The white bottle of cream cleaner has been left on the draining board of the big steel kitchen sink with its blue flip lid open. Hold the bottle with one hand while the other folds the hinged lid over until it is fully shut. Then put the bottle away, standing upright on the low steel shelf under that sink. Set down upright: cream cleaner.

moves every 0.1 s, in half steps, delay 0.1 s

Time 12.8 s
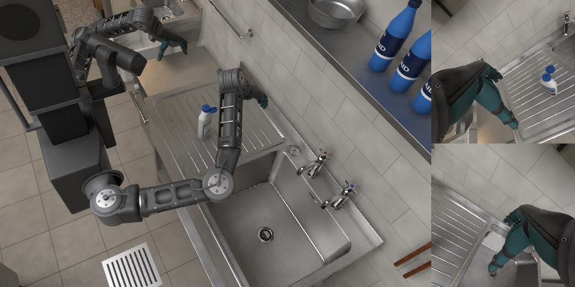C554 R548746475500600500589500546096t515488623i521606624m504606625r487607622e518730378 L472742539500600500411501455096t515512623i521394624m504394625r487393622e377742556

hold
R498508501504498500500 L501500497
R498520501510496501500 L503502496500502500500
R496540502517494502500 L504502491500504500500
R495556503526490502500 L506502490499504498500
R493570504530488502500 L507502487499504498500
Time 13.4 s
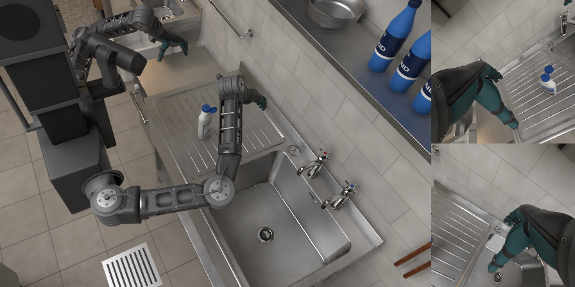C554 R547753476499599511587495549096t515488623i521606624m504606625r487607622e519736372 L473742537501600500410501456096t515512623i521394624m504394625r487393622e378742556

R493576504535486501500 L507504487500506500500
R492578507536486503500 L509506484500508500500
R492580507536486503500 L510506481499508498500
R492580507536486503500 L511506478499508498500
R492582507538486502500 L513506477499508498500
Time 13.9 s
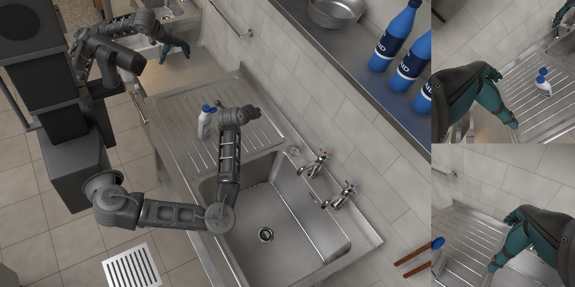C554 R545772479494592540581481556096t515488623i521606624m504606625r487607622e518754357 L475743533502600499408502462096t515512623i521394624m504394625r487393622e380743556

R492582507539486504500 L513506474499510498500
R490582507537484505500 L513506474499510498500
R491580509535484506500 L513506474499510498500
R492582511534484509500 L513506474499510498500
R490582515534484511500 L513506477499510498500
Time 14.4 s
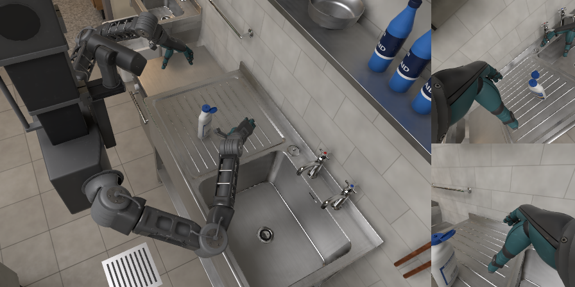C554 R542792482483575564574466558096t515488623i521606624m504606625r487607622e513770348 L479745527503600499405503470096t515512623i521394624m504394625r487393622e384744556

R485580519533482514500 L513506477499510498500
R482562526526482515500 L510504481499508498500
R493540520518488513500 L507502487
R500524513510494510500 L505502493500504500500
R504522507507494510500 L505502493
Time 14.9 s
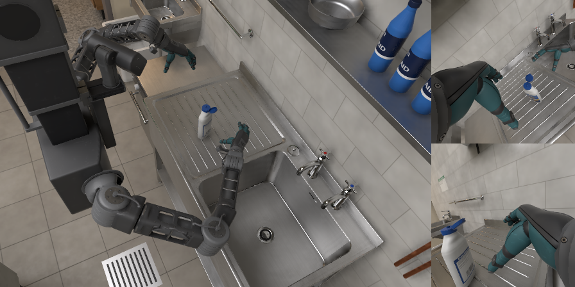C554 R539805487468558575571463560096t515488623i521606624m504606625r487607622e517760354 L481746523504600498403503475096t515512623i521394624m504394625r487393622e386745556

R498526508506492511500 L505502493
R494526515506490515500 L504502491499504498500
R488530525503484523500 L507504487499506498500
R483524532500480530500 L506504485499506498500
R485516535495480532500 L508502486499506498500
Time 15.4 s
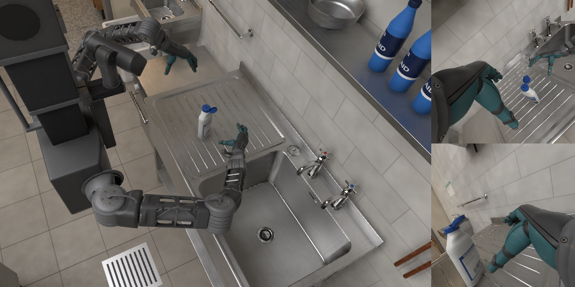C554 R537811492451548572569471566096t515488623i521606624m504606625r487607622e519749370 L482746520505600497402504479096t515512623i521394624m504394625r487393622e388745556

R486510533490482533500 L507502487
R486508533489482531500e488494570 L507504487500504500500
R488506529490484528500e487508555 L506502490500504500500
R488508525491486525500e487520543 L505502493500504500500
R490504519494490519500e489514534 L503502494499504498500
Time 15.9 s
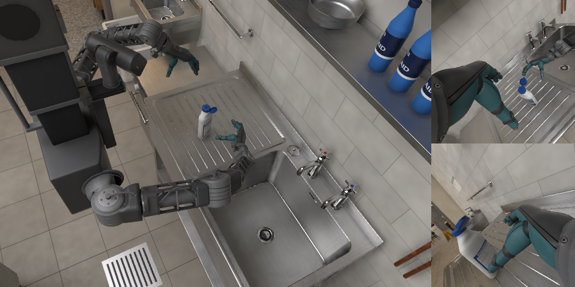C554 R533813498429538560563494578096t515488623i521606624m504606625r487607622e517747386 L484747517505600497402504483096t515512623i521394624m504394625r487393622e390746556

R492506515496492514500e490518524 L505504493
R496502509498496508500 L503500494
L501500497500502500500
hold
hold
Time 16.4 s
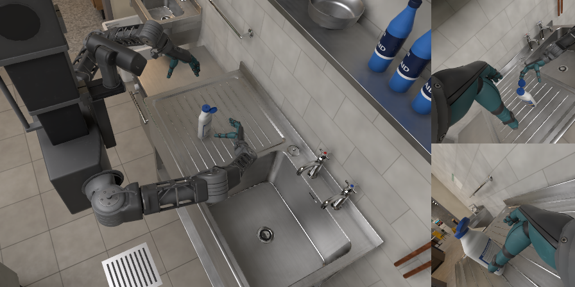C554 R532813500425534556560500580096t515488623i521606624m504606625r487607622e515750390 L484747516505600497401505485096t515512623i521394624m504394625r487393622e390747556

L500500500
R499500503
R487504509
R474508519
R459510529499500503500e496516505
R453512535e494520506
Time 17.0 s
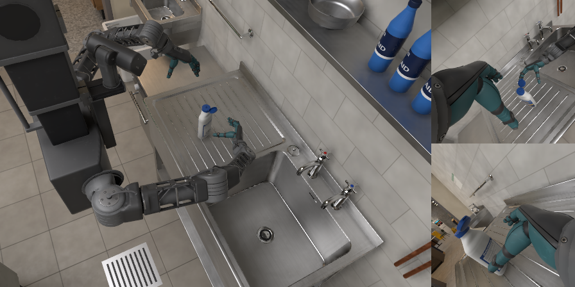C554 R528814503425534557560500580096t515488623i521606624m504606625r487607622e515751391 L484747516505600496401505485096t515512623i521394624m504394625r487393622e390746556

R449512537
R451510536
R453508535
R455508531
R462506527
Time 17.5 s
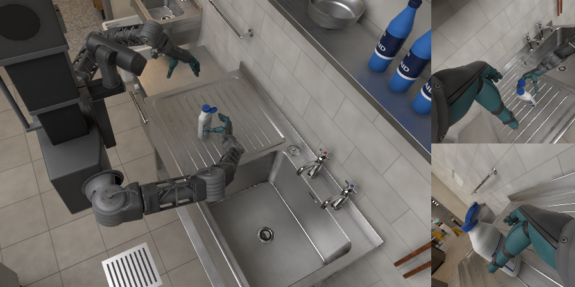C554 R516817512425534556560500580096t515488623i521606624m504606625r487607622e513755394 L484747516505600497401505485096t515512623i521394624m504394625r487393622e390746556

R472504520
R485502510
hold
hold
Rt500505501i500495501m500495500r500495500
R501498502501500497500
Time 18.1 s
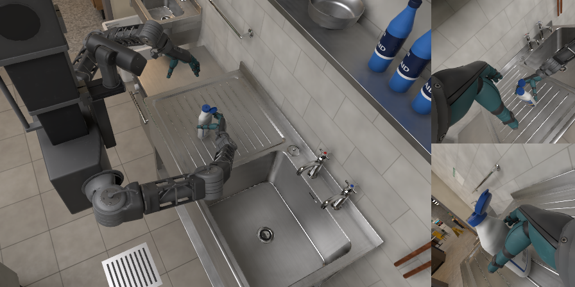C554 R511817515425534557560500580096t515488623i521606624m504606625r487607622e512756396 L484747516505600496401505485096t515512623i521394624m504394625r487393622e390746556

Ri500493501m500495500r500495500
Rt500506500i500494500m500495500r500495500
Rt500506500i500495500m500495500r500495500
Rt500506500i500496500m500495500r500495500
Rt500506500i500495500m500495500r500495500
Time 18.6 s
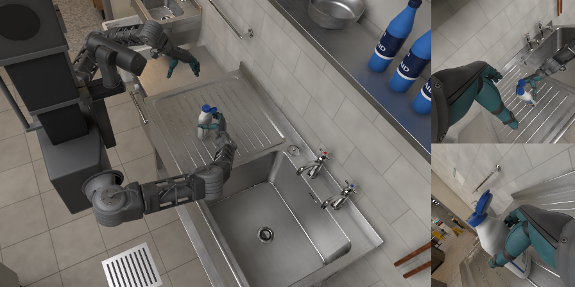C554 R511817516425534557560499580084t515498624i521595625m504598625r488598622e512756396 L484747516505600496401505485096t515512623i521394624m504394625r487393622e390746556

Rt500506500i500495500m500495500r500495500 Lt501499500i500499500
Rt500506500i500495500m500495500r500495500 Lt524485503i501491496m500495499r500499500
Rt500501500i500501500m500495500r500495500 Lt552455494i503480490m500483497r499490497
Ri500501500m500495500r500495500 Lt559426475i505465475m500470490r497479491
Rt500504500i500498500m500499500r500495500 Lt531410456i505468474m500462481r496475486
